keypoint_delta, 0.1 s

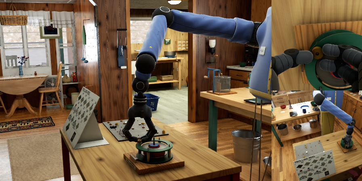R 4 462 1335, -4 100 -2, 97 4 24, 14, tips 0 -18 157, 15 19 161, -15 16 158. Base. Camera 1396, 0 17 99, 100 3 0

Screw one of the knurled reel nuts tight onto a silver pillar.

R500501503515501484493500506t500501500i500500500m500500500 B500500500
